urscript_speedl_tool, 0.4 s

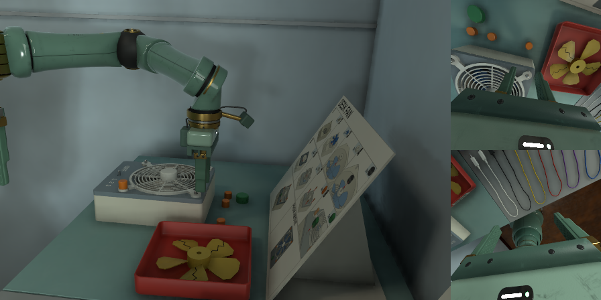R -293 191 401, 0 100 0, -37 0 -93, 110. L -37 324 770, -1 100 0, -11 0 -99, 40. Base. Camera 1205, 1 31 95, 100 -3 0

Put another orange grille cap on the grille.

speedl(in_tool([0.000, 0.000, 0.000, 0.00, 0.00, 0.00]), a=5) # right
rq_move(0) # right
speedl(in_tool([0.082, -0.004, 0.108, 0.02, 0.01, 0.00]), a=5) # left
rq_move(163) # left
set_base([0.000, 0.000, 0.000])
